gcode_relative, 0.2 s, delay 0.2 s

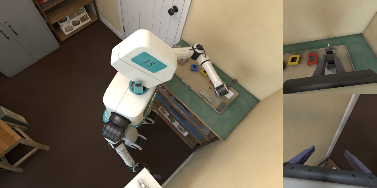R 344 -300 412, 62 14 -77, -78 11 -61, 128. L 551 420 865, 24 59 -77, 93 -38 0, 30. Base. Camera 257 -356 2038, -18 37 -91, 90 44 0

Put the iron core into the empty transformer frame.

T2 G91 G1 X-0.2 Y-0.1 Z-3.8 A0.0 B0.0 C0.0 S19.8
